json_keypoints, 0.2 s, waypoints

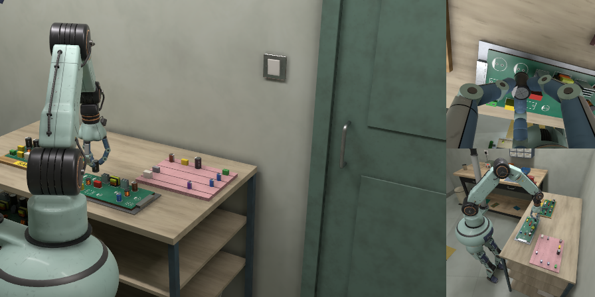R 436 280 87, -1 0 -100, -27 -96 0, 17, tips 0 -15 146, 15 9 146, -15 8 146. Base. Camera -923 -955 918, 81 43 -40, 47 -88 1
{"arm": {"points": [436.6, 280.3, 206.5, 440.7, 298.2, 86.4, 430.6, 262.1, 86.6], "thumb": [0.0, -15.5, 145.6], "index": [15.3, 9.0, 145.9], "middle": [-14.8, 8.2, 146.0]}, "base": [0.0, 0.0, 0.000]}

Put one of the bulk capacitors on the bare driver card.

{"arm": {"points": [436.6, 279.5, 203.7, 438.7, 290.2, 83.6, 432.7, 268.6, 83.7], "thumb": [0.0, 8.1, 131.6], "index": [-15.5, -7.5, 123.8], "middle": [16.2, -8.1, 123.0]}}
